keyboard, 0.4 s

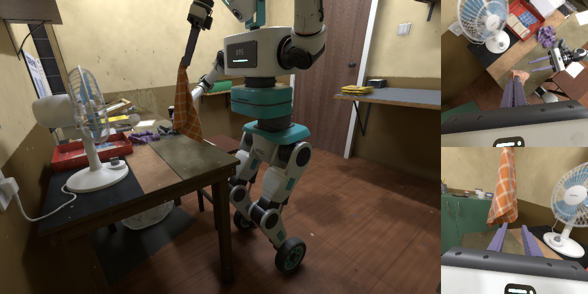R -199 236 911, 7 9 -99, -100 -1 -7, 40. L -120 -5 808, -39 92 1, 2 0 100, 2. Base. Camera 1134, -2 38 93, 100 6 0

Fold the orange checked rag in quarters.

R> d2 f1 s5 k1 e2 L> r2 q3
